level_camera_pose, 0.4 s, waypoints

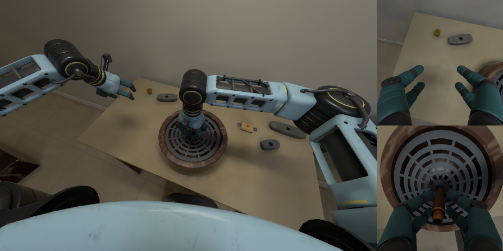R 11 428 260, -1 100 4, 86 3 -50, 22, tips 18 -19 131, 19 19 131, -19 19 131, -19 -19 131. L -270 358 403, 8 88 48, 99 0 -16, 61, tips 19 39 131, 19 -38 131, -19 -39 131, -19 39 131. Base. Head 7 56. Camera 564, 0 83 56, 100 0 0
R503607315499600504586503450022t500500500i500500500m500500500r500500500 L432590351508588548599500484061t500500500i500500500m500500500r500500500 B500500500 E500500

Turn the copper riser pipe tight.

R503607315499600504586503450000t500507500i500493500m500491500r500508500 Li500499500
